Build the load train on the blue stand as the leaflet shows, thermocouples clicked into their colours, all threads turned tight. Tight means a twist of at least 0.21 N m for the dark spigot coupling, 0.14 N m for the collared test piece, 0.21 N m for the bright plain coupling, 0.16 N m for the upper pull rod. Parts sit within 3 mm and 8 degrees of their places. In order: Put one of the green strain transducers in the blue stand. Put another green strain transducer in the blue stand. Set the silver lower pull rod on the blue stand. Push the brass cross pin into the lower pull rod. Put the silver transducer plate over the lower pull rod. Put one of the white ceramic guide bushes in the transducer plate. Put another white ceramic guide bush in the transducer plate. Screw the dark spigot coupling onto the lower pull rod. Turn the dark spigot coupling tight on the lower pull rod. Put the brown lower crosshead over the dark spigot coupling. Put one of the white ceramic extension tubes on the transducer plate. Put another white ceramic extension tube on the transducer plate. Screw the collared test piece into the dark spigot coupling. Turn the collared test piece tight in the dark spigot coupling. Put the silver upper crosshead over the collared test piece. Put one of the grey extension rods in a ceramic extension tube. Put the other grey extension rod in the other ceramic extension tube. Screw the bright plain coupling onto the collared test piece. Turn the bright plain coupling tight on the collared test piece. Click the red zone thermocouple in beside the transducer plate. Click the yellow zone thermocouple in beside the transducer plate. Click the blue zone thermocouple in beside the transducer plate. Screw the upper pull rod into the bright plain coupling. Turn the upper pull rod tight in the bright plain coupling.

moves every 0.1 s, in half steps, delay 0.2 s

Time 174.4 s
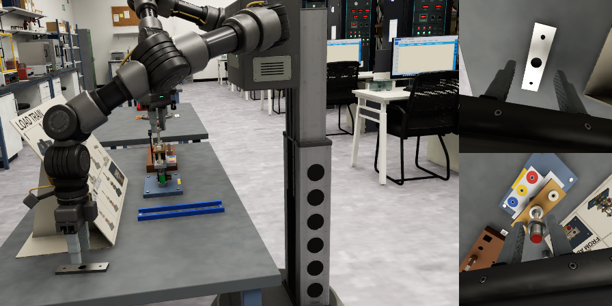C515 R436571607500600500453500412033e426458651 L413612469500600500496500600054e463510489

hold
hold
hold
R500500500500508500500
R500500500500548500500
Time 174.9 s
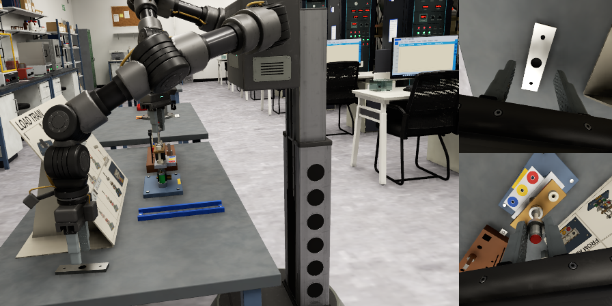C515 R436571607501600500455500411024e426458650 L413612469500600500496500600054e462510489

R501500502500594500500
R501500502500618500500
R501500502499622498500
R501500502500622497500
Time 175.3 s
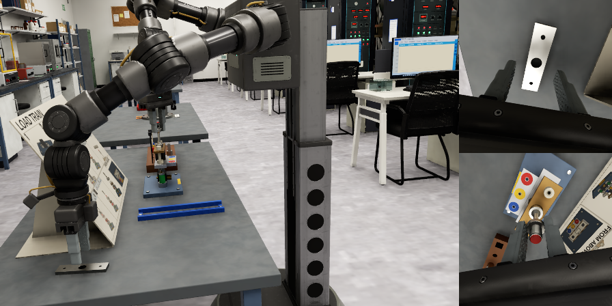C515 R436571606500600500436500423024e424460652 L413612469500600500496500600054e463510489

R501500502502622499500
R501500502502624499500e490518510
R503500500500624497500
R503500500500624497500
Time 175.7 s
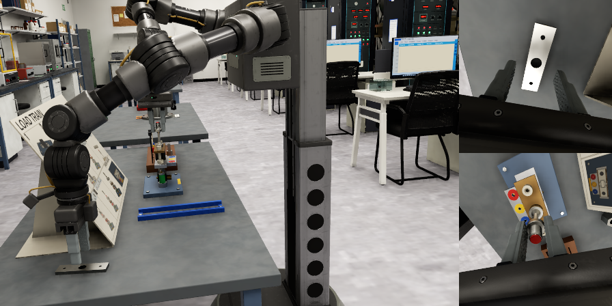C515 R436571607500600499401500511024e422466655 L413612469500600500496500600054e463510489

R503500500500622497500e492520509
R503500500500622497500
R503500500502622499500
R503500500502622499500
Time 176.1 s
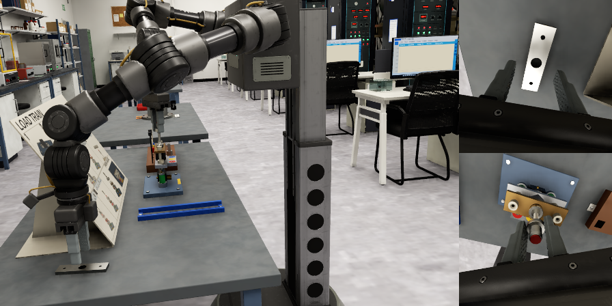C515 R436571607500600500446500584024e420470657 L413612469500600500496500600054e462510489

R500500500502624499500e493518508
R501500502502624499500
R501500502502622499500
R501500502502622499500
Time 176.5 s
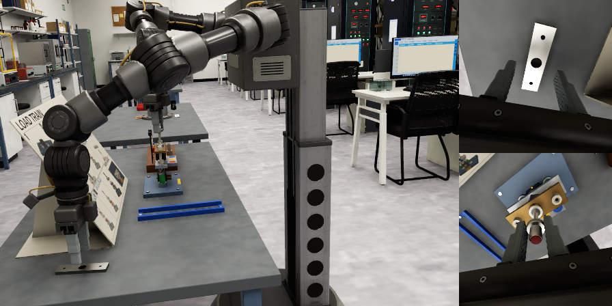C515 R436571606501600499530501595024e418474658 L413612469500600500496500600054e462510489

R501500502502622499500e502496496
R501500502503624497500e503486495
R503500500503622497500
R503500500500622497500
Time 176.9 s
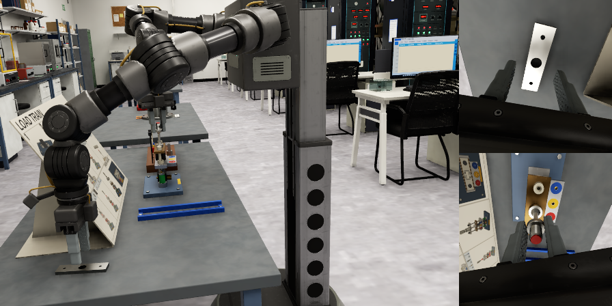C515 R436571607500600499593501537024e418477659 L413612469500600500496500600054e462510489

R501500502500618497500e498500504
R501500502500598497500e503484497
R502500499499570498500
R502498499500540500500
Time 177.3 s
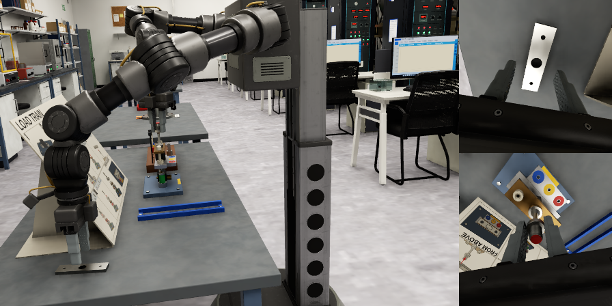C515 R436571607500600500588500453024e418478659 L412612469500600500496500600054e463510489

R502498499499520498500
R500498500
hold
hold
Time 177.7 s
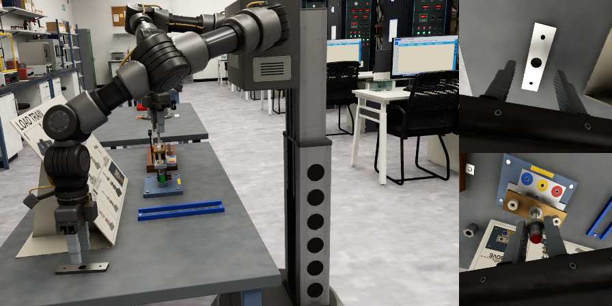C515 R436571607500600500567500425024e418477659 L413612469500600500496500600054e463510489

hold
hold
R502498499500500500510
R502498499500500500509
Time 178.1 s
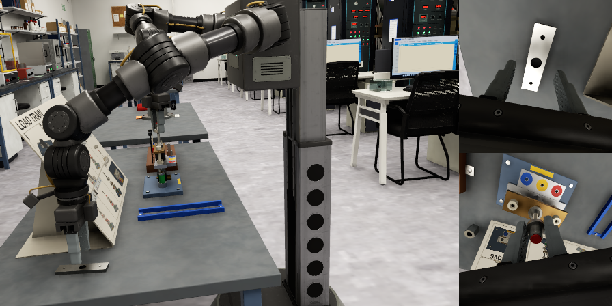C515 R436571607500600500566500425024e418477659 L413612469500600500496500600054e463510489

hold
hold
R498500501499474498500 L498510501
R498502501499426498500 L498526501
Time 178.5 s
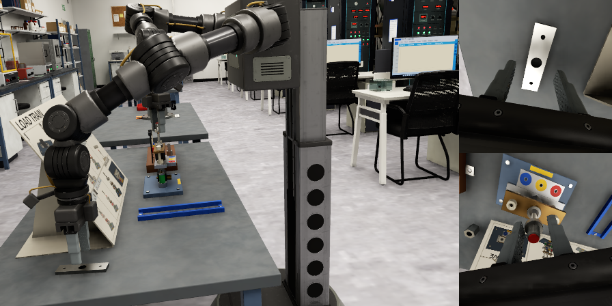C515 R436571606500600500566500425033e418477659 L413612469500600500496500600054e463510489

R498500501498390501500 L498534501
R500500500498380501500e507476492 L498532501
R503500500498378501500 L498522501
R503500500500378500500 L501514502
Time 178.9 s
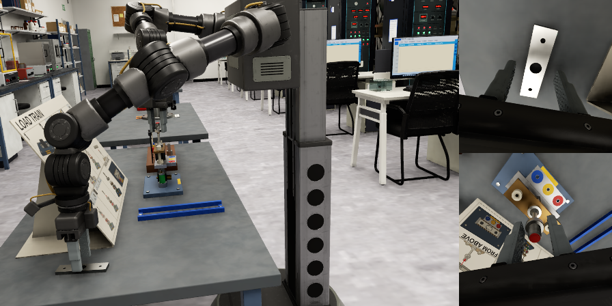C515 R436571607501600499592499461033e418476659 L412617469500600500496500600054e461514492

R501500502500378500500e507478492 L502508499500500500460
R498500501498376501500 L500504500500500500460
R500498500498376501500 L500500500500500500460
R500500500498378501500e510476490 L500498500500500500460
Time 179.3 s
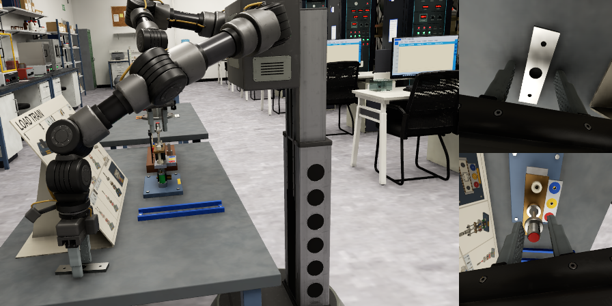C515 R436571607501600500583499555033e419471657 L412620469500600500496500600049e460517494

R500498500498378501500 L500498500500500500470
R500498500498376501500
R501500502500378500500
R501500502500378500500e513478484
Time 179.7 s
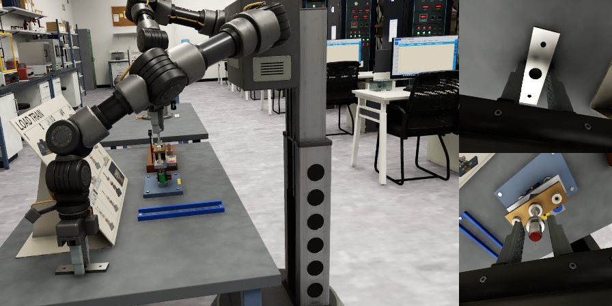C515 R436571607501600499521500598033e421466655 L412620469500600500496500600030e460517495

R500500500498376501500
R500498500498376501500
R501500502498378501500e513478487
R500500503498376501500e509484492
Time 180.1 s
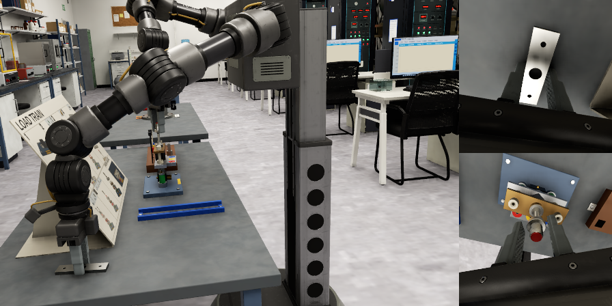C515 R436571607501600500429501571033e423462653 L412620469500600500496500600030e460517495

R500500500500378500500e500498500
R500498500500378500500
R500498500500378500500e498502501
R501500502500378500500
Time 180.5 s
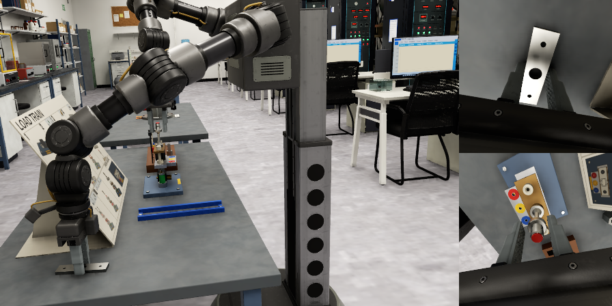C515 R436571606500600500400500490033e425459651 L412620469500600500496500600030e460517495

R501500502499392498500
R501500502499416498500e503496497
R500500500498444501500e495508507
R500500500498470501500
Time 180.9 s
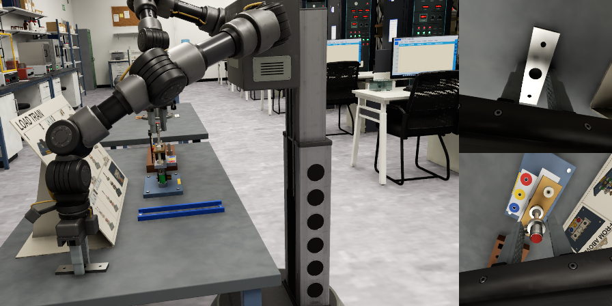C515 R436571607501600500438500421033e425459651 L412620469500600500496500600030e460517495

R501500502500490500467e492514506
R501498502500498500500
hold
hold
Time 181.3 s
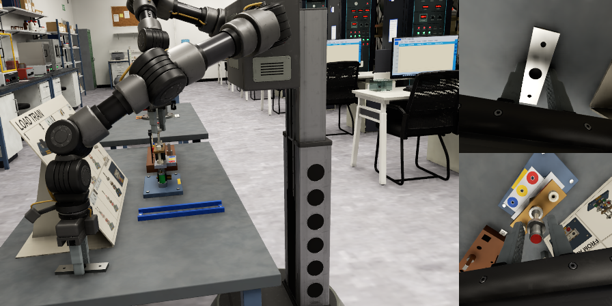C515 R436571607501600500455500411033e424460652 L412620469500600500496500600030e460517495

R500500500
hold
R500500500500526500500
R501500502500574500500
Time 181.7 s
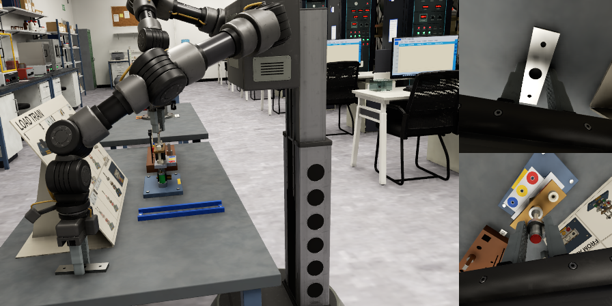C515 R436571607501600500455500411024e424461652 L412620469500600500496500600030e460517495

R500500503500610500500
R500500503502622499500e490520510
R501500502502626499500
R501500502502626499500
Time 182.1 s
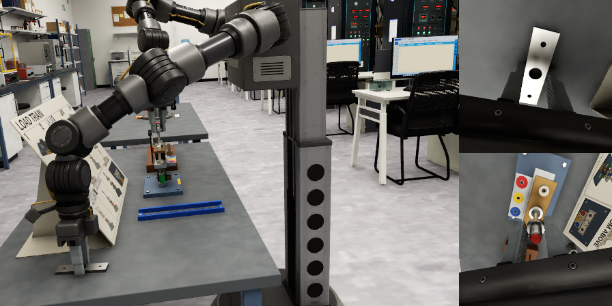C515 R436571606500600499415500448024e423463654 L412620469500600500496500600030e460517495

R501500502500626497500
R501500502500624497500e492520509
R504500502500624497500
R504500502500624497500
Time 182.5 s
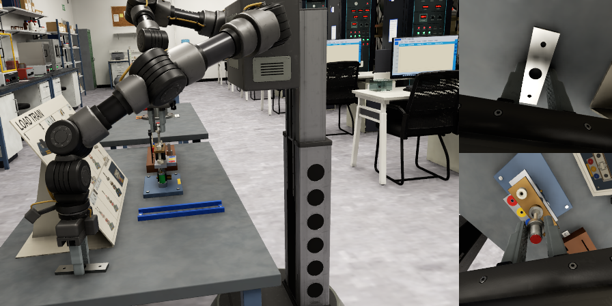C515 R436571606500600499403500523024e421468656 L412620469500600500496500600030e460517495

R503500500500626497500
R503500500500624497500e495518504
R503500500502626499500
R503500500502626499500
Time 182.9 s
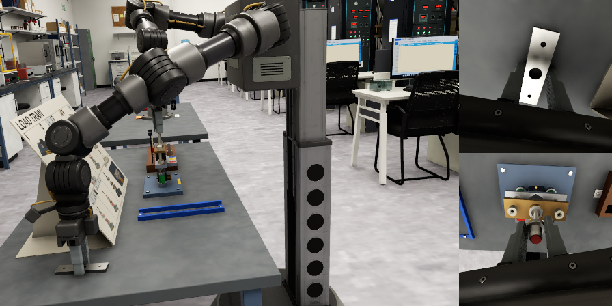C515 R436571607500600500468500595024e419473658 L412620469500600500496500600030e460517495

R501500502502626499500
R501500502502622499500
R501500502502624499500e502500496
R501500502502624499500e503488495
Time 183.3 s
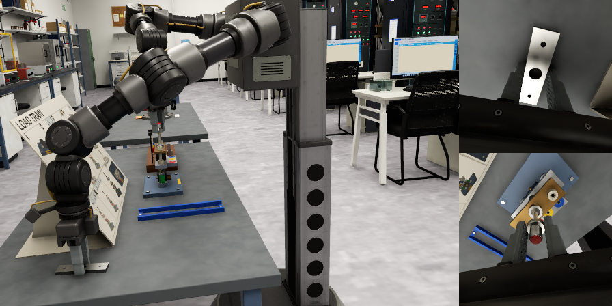C515 R436571607501600499554500584024e418477659 L412620469500600500496500600030e460517495

R501500502502624499500
R503500500502624499500e502498496
R501500502500620497500e502492499
R501500502500610497500
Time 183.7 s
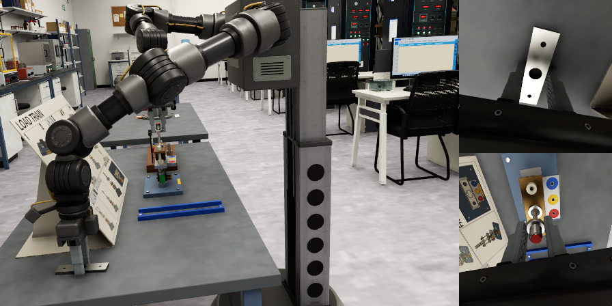C515 R436572607500600499599500512024e418477659 L412620469500600500496500600030e460517495

R503500500500584497500
R503500500502546499500
R503500500502518499500
hold
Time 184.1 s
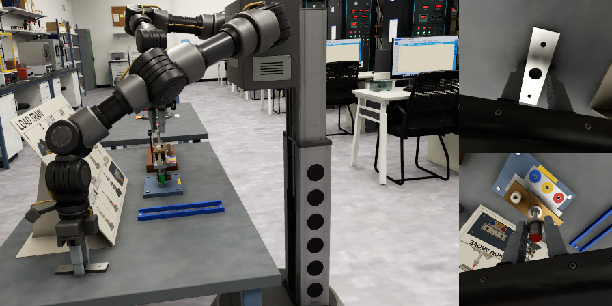C515 R436572607500600499587500450025e418478659 L412620469500600500496500600030e460517495

hold
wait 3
L501496502
hold
hold
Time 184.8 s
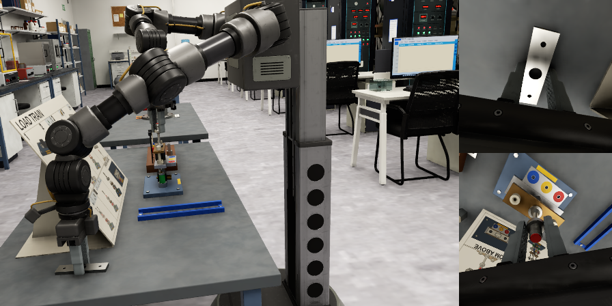C515 R436572607500600500583500444024e418478659 L412620469500600500496500600030e460517495

hold
R503500500499502498510 L501480502500502500500
L501460502500504500500
L504434505500508500500
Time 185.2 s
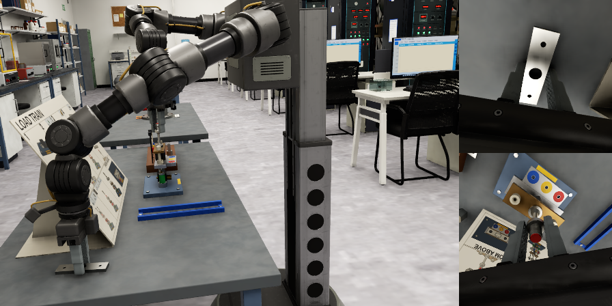C515 R436572607500600500583500444024e418478659 L412620469500600500496500600030e460517495

L510414512500512500500
L516400523500518500500
L525398534502520499500e542414453
L529402546502522499500e540418460
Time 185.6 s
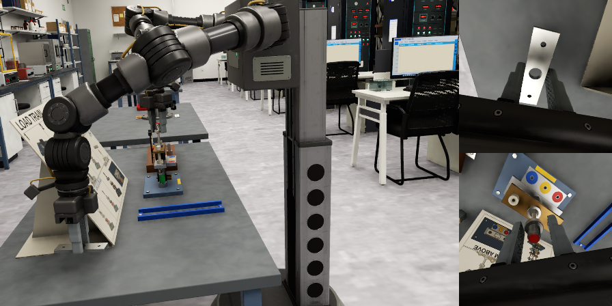C515 R436572607501600500582499443034e417478659 L413606471500600500503500600030e464506487

R498496501 L535408556502524499500
R501478502 L538418567502526499500
R501458502 L539424574502528499500
R498446507 L540432581502528499500
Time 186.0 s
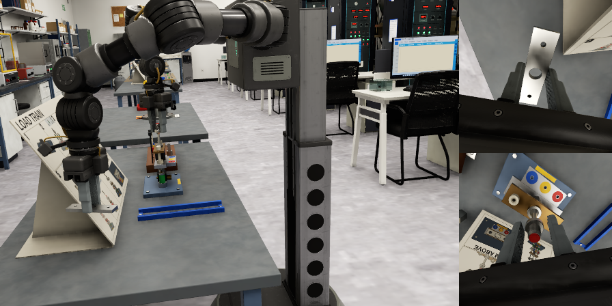C515 R436571607501600500582499443034e417478659 L419586480499600500520500598030e473490478

R494446518501500502494e503454523 L542438587502530499500
R483464549e500450548 L540446591502530499500
R475486577e496456572 L538450595502530499500
R466504594e490480593 L537454601500532497500
